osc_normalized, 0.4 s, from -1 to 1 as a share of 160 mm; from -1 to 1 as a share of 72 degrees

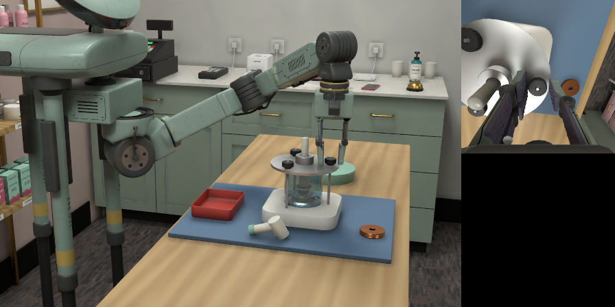R 742 -40 166, 0 0 -100, 99 13 0, 31. Base. Camera 879 -1408 564, -25 93 -28, 96 26 0

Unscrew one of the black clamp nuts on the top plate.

[0.000, 0.000, 0.000, -0.001, 0.003, -0.667, 0.48, 0.000, 0.000, 0.000]
